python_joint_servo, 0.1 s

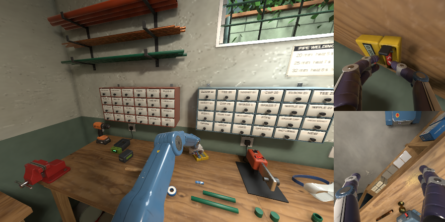R joints 136 0 54 0 -80 -90, 663 -225 217, 1 0 -100, 0 100 0, 126, tips 0 -75 146, 12 74 147, -12 74 147. L joints 121 42 54 -36 -25 -36, 685 661 49, 48 35 -80, -85 42 -33, 26, tips 0 12 145, 12 -30 149, -12 -30 148. Torso joints 710. Camera 122 82 620, 45 85 -27, 88 -47 -2
right.servo_j([2.369, 0.000, 0.949, 0.000, -1.393, -1.570])
right.gripper.move(0.126)
right.move_thumb(0.000, -0.075, 0.146)
right.move_index(0.012, 0.074, 0.147)
right.move_middle(-0.012, 0.074, 0.147)
left.servo_j([2.117, 0.727, 0.948, -0.633, -0.442, -0.633])
left.gripper.move(0.026)
left.move_thumb(0.000, 0.012, 0.145)
left.move_index(0.012, -0.030, 0.149)
left.move_middle(-0.012, -0.030, 0.148)
torso.move(0.710)

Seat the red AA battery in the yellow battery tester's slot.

right.servo_j([2.368, 0.000, 0.949, 0.000, -1.394, -1.570])
left.servo_j([2.124, 0.728, 0.953, -0.642, -0.446, -0.627])
left.gripper.move(0.031)
left.move_thumb(0.000, 0.014, 0.145)
left.move_index(0.012, -0.035, 0.149)
left.move_middle(-0.012, -0.035, 0.148)
